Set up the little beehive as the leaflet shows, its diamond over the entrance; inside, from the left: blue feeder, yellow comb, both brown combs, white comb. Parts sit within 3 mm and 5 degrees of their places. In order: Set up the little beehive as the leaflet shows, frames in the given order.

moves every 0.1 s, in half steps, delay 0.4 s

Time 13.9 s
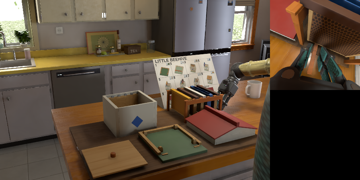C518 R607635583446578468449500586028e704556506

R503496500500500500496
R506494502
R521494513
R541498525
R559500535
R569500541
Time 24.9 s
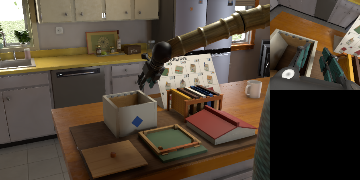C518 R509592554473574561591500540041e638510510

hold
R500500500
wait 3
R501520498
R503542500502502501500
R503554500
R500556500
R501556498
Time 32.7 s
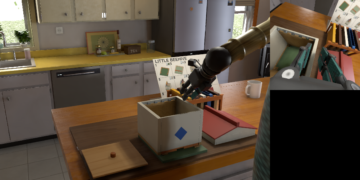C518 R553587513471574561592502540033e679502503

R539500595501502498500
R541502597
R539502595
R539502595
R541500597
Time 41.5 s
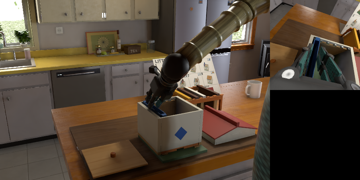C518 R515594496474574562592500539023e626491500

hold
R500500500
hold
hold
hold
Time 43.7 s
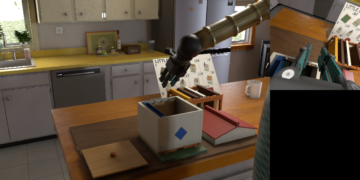C518 R535583536474575561592500539031e663495503

R545508585
R541514577
R527530554500502500500
R517542535
R508540516
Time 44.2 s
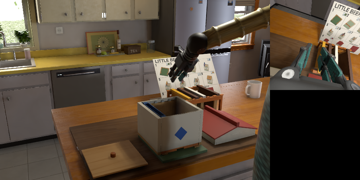C518 R548585560474575561592500539030e675501503

R502530504
R500516497
hold
hold
R498500499
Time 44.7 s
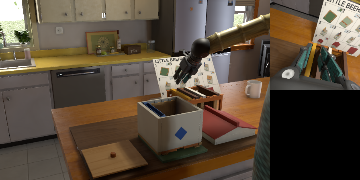C518 R554594572475575561592500538031e677507506

hold
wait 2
R498516499500500500496
R497534498
R496542499e496526512
R497538500
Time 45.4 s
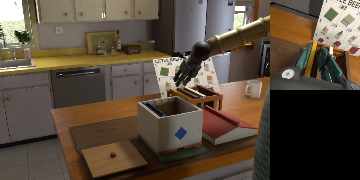C518 R554595571475575561592500538031e677507506

R500528500
R500520497
R500510497
hold
hold
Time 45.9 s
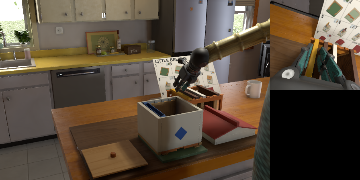C518 R554604572475575561592500538026e675512508

hold
hold
R498498499500500500487
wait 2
R500500500
R500486500
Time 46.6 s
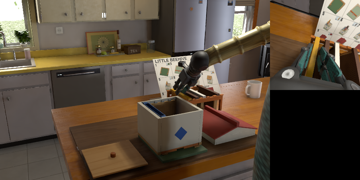C518 R554606571475575561592500538026e675513509

R500460500501500498495
R498430499
R498404496
R498392496
R498390496
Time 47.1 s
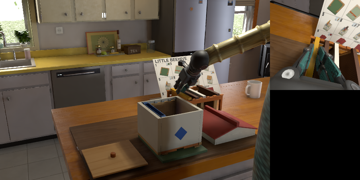C518 R554602572475575562592500538018e675511508

R494400488
R487416473
R478436452502500501500
R467458429
R462474413
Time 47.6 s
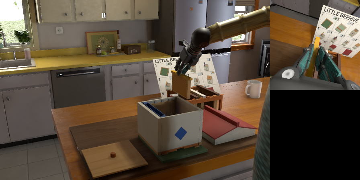C518 R553575570475575561592500538018e678498501

R456484404e471474492
R457488399
R457488399
R455488398
R455488398
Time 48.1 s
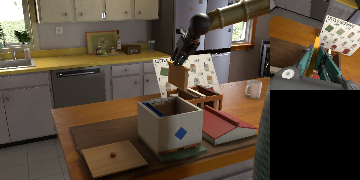C518 R545564551474574562592500538018e674489498

R457488399
R457488399
R459492401
R458496405
R466512421498498499500
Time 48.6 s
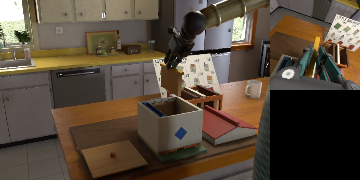C518 R534562526475574562592500538018e664482495

R477536444
R488562469
R495582489e461536526
R498592496
R500590497
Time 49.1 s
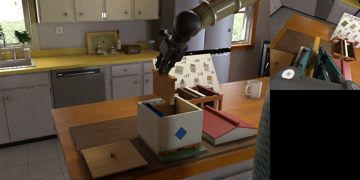C518 R523564501474574562592500539018e646474490

R501574498
R501552498
R501528498
R501510498
hold
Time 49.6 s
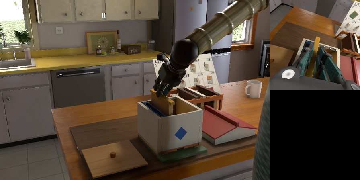C518 R522585499474574562592500539018e638482496

hold
hold
hold
R501504498502500501500
R501508496503502502500
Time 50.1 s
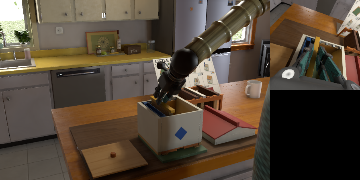C518 R522591499474574562592500539018e635486499

R500508497503500502500
R501508498502500501500
R502506497
R502504494
R501506496498500499500
R500510500496500499500
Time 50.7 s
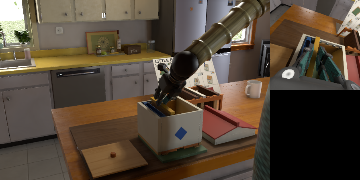C518 R522592499473573563592500539018e634488499

R500512500496500499500
R500508500497500498500
R498504499498500499500
R498500499500500500504
hold
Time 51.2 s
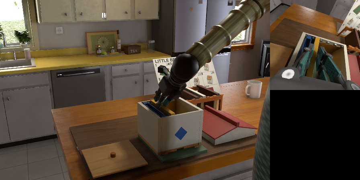C518 R523595499474574562592501538018e634489500

hold
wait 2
R498500499500500500510
R500498500500500500503
hold
hold
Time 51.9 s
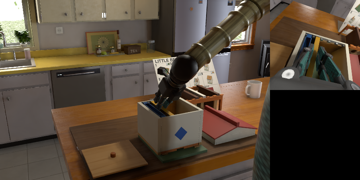C518 R523596499474575561592500538018e633490500

hold
hold
hold
hold
hold
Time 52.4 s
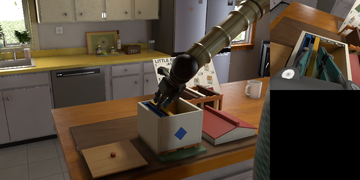C518 R523596499474575561592500538021e633489500

R500478500
R502454504
R510444517
R520450534
R531466560
